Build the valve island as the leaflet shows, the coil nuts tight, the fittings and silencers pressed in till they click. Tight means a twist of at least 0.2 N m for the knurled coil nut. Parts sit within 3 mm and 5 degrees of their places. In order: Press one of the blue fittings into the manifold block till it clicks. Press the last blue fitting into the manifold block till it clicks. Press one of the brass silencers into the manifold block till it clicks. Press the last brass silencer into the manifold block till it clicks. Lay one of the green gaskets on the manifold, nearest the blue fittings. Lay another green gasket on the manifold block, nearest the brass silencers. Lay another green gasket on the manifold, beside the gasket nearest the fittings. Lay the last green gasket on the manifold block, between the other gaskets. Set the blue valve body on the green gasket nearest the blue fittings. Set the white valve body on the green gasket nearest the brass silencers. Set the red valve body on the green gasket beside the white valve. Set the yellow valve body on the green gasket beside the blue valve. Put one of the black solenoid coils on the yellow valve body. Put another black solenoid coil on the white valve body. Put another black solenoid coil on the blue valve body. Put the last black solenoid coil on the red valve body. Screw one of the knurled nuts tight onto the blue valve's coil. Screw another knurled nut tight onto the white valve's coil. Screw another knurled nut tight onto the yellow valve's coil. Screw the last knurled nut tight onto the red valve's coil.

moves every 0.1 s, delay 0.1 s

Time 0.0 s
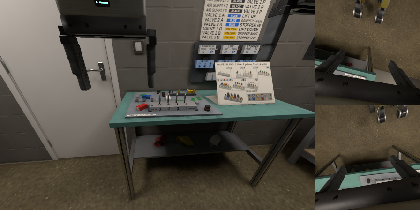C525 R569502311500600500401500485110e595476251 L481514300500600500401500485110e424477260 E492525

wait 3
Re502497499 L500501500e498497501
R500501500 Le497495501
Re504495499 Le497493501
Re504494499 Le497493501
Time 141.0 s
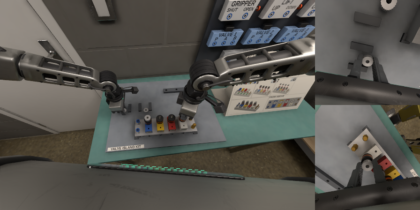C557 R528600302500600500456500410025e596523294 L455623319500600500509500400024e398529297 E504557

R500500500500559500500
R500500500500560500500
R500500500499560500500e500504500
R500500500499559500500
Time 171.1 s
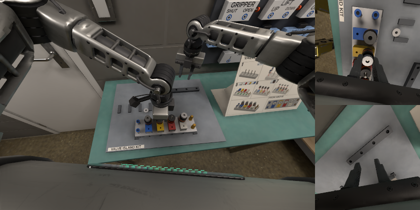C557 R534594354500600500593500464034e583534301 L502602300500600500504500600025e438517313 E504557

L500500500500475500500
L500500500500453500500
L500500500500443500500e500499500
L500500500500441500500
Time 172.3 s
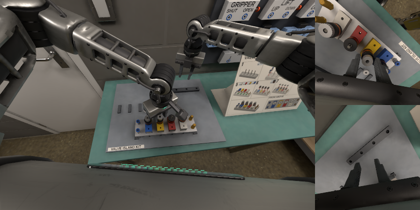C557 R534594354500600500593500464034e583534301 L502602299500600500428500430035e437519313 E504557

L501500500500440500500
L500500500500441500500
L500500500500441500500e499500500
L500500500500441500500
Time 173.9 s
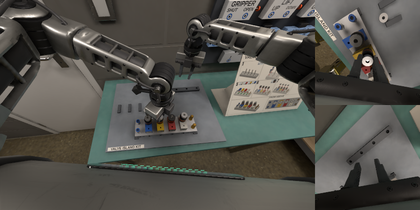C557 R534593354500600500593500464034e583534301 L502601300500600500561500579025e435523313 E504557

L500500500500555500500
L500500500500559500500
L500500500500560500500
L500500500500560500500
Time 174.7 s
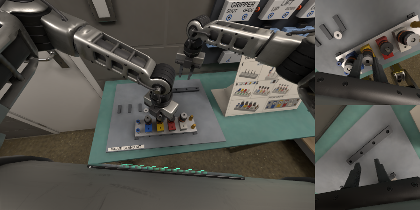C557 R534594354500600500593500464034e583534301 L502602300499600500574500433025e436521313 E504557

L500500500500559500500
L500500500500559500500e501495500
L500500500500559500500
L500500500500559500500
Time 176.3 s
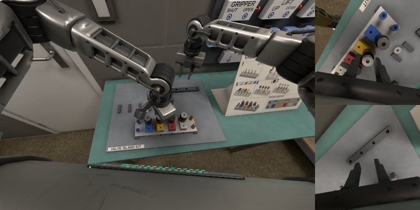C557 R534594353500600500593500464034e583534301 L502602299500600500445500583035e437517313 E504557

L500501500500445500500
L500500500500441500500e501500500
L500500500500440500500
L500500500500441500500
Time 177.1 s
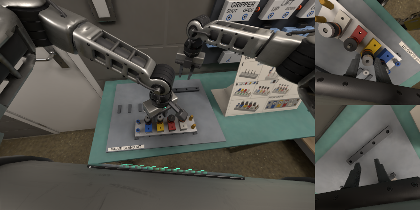C557 R534594354500600500593500464034e583534301 L502602300500600500421500438035e437519313 E504557

L500500499500441500500
L500500500500441500500e500501500
L500500500500441500500
L500500500500441500500
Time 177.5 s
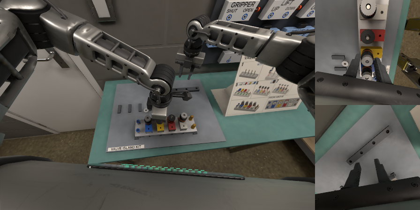C557 R534594354500600500593500464034e583534301 L502602299500600500499500400035e437520313 E504557

L500500500500441500500
L500500500500440500500e500500500
L500500500500440500500
L500500500500441500500
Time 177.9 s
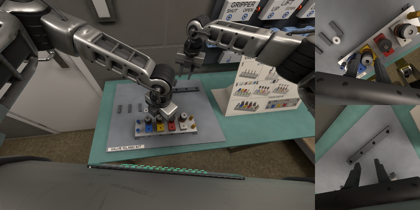C557 R534594354500600500593500464034e583534301 L502602299500600500578500437035e436521313 E504557

L500500500500441500500
L500500500500441500500
L500500500500441500500e499502500
L500500500500441500500
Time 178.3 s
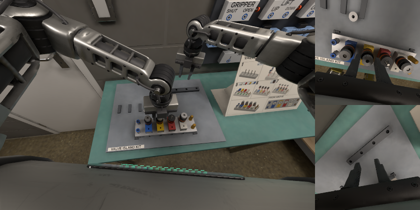C557 R534594354500600500593500464034e583534301 L502602299500600500595500532035e435523313 E504557

L500500500500440500500
L500500500500444500500
L500500500500466500500
L500500500500488500500
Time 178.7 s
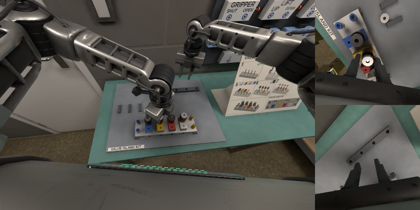C557 R534594354500600500593500464034e583534301 L502602299500600500548500588035e435525313 E504557

hold
hold
L500500500500525500465e502495500
L500500500500550500500
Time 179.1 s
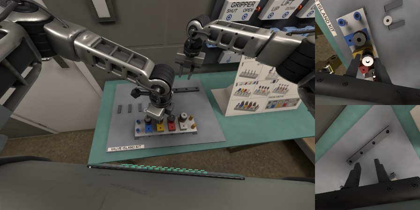C557 R534594354500600500593500464034e583534301 L502602299500600500551500586035e435525313 E504557

L500500500500559501500
L500500500500560501500
L500500500500560500500e501495500
L500500500500559500500
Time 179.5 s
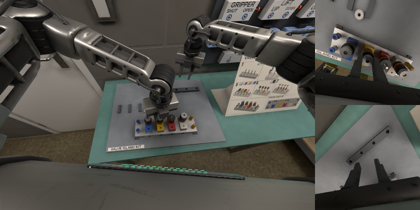C557 R534594354500600500593500464034e583534301 L502602299500600500600500504024e436522313 E504557

L500500500500559500500
L500500500500559500500
L500500500500560500500e501495500
L500500500500560500500
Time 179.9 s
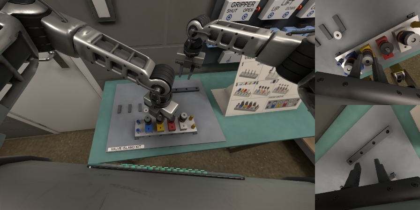C557 R534594354500600500593500464034e583534301 L502602299500600500566500425024e436521313 E504557

L500500500500559500500
L500500500500559500500
L500500500500559500500e502496500
L500500500500560500500
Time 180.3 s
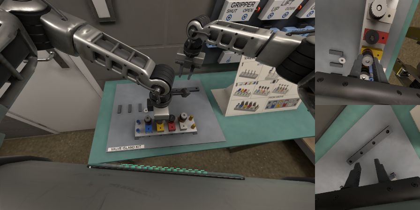C557 R534594354500600500593500464034e583534301 L502603299500600500483500402024e437520313 E504557

L500500500500560500500
L500500500500559500500
L500500500500559500500
L500500499500560500500e503496499
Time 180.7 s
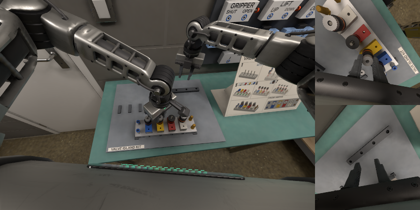C557 R534595354500600500593500464034e583535301 L502603300500600500418500443024e437520313 E504557

L500500499500560500500
L500500499500559500500
L500500499500559500500
L500500499500559500500e503497500
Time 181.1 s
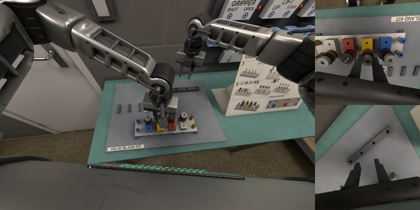C557 R534593353500600500593500464034e583534301 L502601299500600500404500528024e437517313 E504557

L500500499500560500500
L500500499500552500510
L500500500500510500500
R500500500 L500500501500465500500
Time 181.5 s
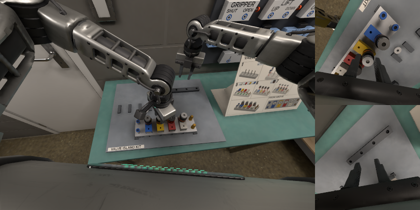C557 R534594354500600500593500464034e583534301 L502602299500600500445500584034e438517313 E504557

L500500501500444500500e500500500
L500500500500440500500
L500500500500440500500
L500500500500441500500
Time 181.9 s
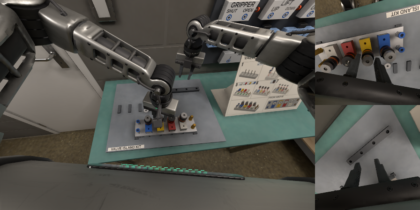C557 R534594354500600500593500464034e583534301 L502602299500600500401500512034e437518313 E504557

L500500500500441500500e500500500
L500500500500441500500
L500500500500441500500
L500500500500440500500
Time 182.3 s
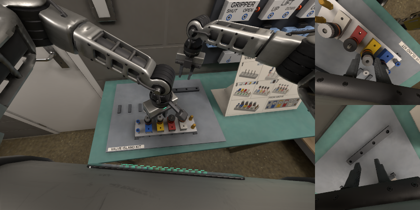C557 R534594354500600500593500464034e583534301 L502602300500600500421500439034e437518313 E504557

L500500500500440500500
L500500500500441500500e499500500
L500500500500441500500
L500500499500441500500
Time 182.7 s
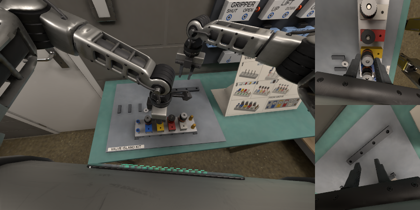C557 R534594354500600500593500464034e583534301 L502602300500600500510500401034e437520313 E504557

L500500500500441500500
L500500500500441500500e499503500
L500500500500440500500
L500500500500440500500
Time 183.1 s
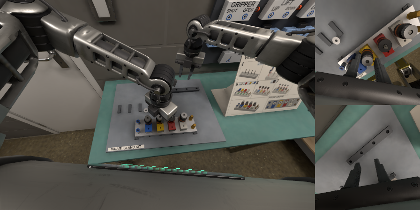C557 R534594354500600500593500464034e583534301 L502602299500600500577500437034e436521313 E504557

L500500500500441501500e501502500
L500500500500441501500
L500500500500441500500
L500500500500441500500
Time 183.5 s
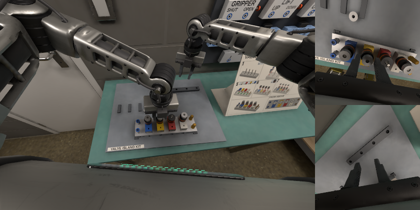C557 R534593354500600500593500464034e583534301 L502601299500600500595500532034e435522313 E504557

L500501500500441500500e501503500
L500501500500449500466
L500500500500490500500
L500500500500535500500
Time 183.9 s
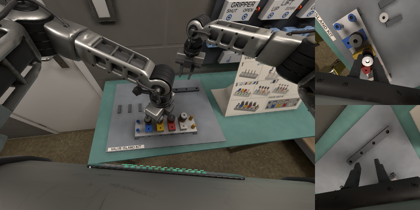C557 R534594354500600500593500464034e583534301 L502602299500600500557500582025e435524313 E504557

L500500500500556500500
L500500500500559500500e503493500
L500500500500559500500
L500500500500559500500
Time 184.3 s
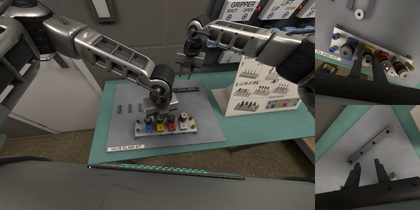C557 R534594354500600500593500464034e583534301 L502602299500600500599500516025e436523313 E504557

L500500500500559500500
L500500500500560500500
L500500500500560500500e501496500
L500500500500559500500
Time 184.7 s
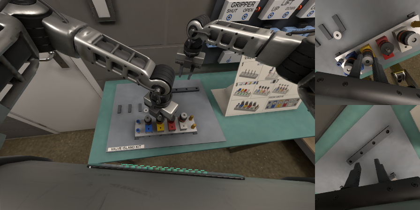C557 R534594354500600500593500464034e583534301 L502602299500600500574500432025e436522313 E504557

L501500500500559500500
L501500500500560500500e502495500
L501500500500560500500
L501500500500559500500
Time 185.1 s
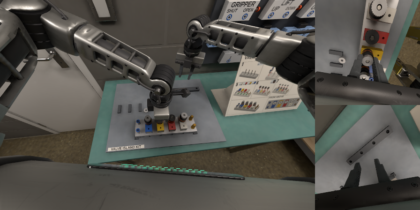C557 R534594354500600500593500464034e583534301 L502602300499600500493500400025e437520313 E504557

L501500500500559500500
L501500499500560500500e502496500
L501500499500560500500
L500500499499559500500
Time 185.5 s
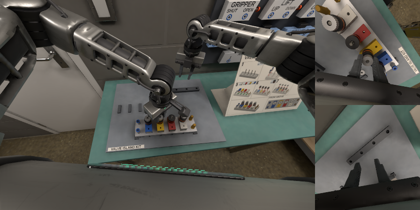C557 R534594354500600500593500464034e583534301 L502602300500600500418500443025e437519313 E504557

L500500499499559500500
L500500499500559500500e501496500
L500500499500560500500
L500500499500560500500
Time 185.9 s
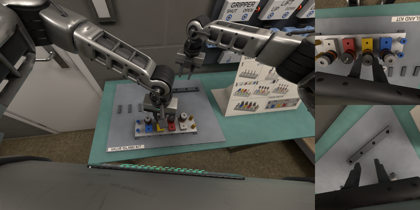C557 R534594354500600500593500464034e583534301 L502603300500600500408500539025e438518313 E504557

L500500499500560500500
L500500500500556500500
L501500500500535500500
L501500500500513500500
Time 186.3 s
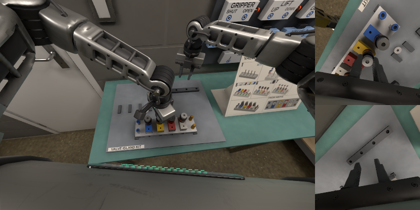C557 R534594354500600500593500464034e583534301 L502603299500600500455500589025e438518313 E504557

hold
L500500500500502500500
hold
hold
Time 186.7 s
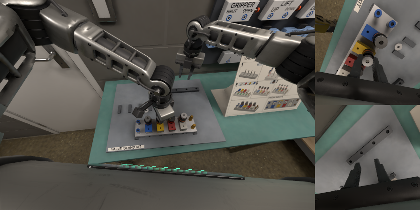C557 R534594354500600500593500464034e583534301 L502603300500600500460500591025e438518313 E504557

L500500500500522500500
L500500500500541500500
L500500500500531500500
hold
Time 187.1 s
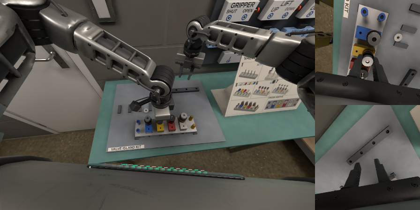C557 R534594354500600500593500464034e583534301 L502603299500600500497500600025e438518313 E504557

hold
hold
L500500500500501500510
hold
hold
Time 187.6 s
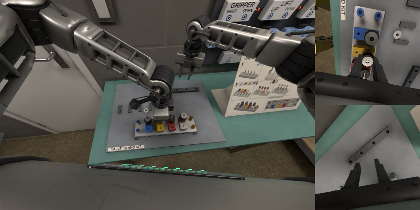C557 R534594354500600500593500464034e583534301 L502603300500600500498500600026e438518313 E504557

hold
L500496500
L500488500
L500486500500498500500e499488498
